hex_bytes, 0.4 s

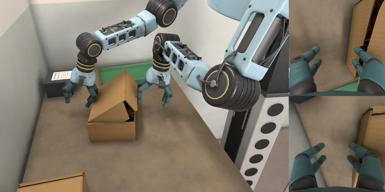R -247 474 696, -30 95 -1, 95 30 4, 56, tips 18 -37 131, 19 35 131, -19 35 131, -19 -37 131. L 26 476 695, -20 98 -1, -98 -20 -5, 82, tips 18 49 131, 19 -49 131, -19 -49 131, -19 49 131. Base. Camera 554, 0 55 83, 100 1 0

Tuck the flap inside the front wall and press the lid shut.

8008008008008008006F58008008008008177FF8008138018008008007FF8DE81F80C7FE7FD4008008008008008008008008008008008167FD800800800
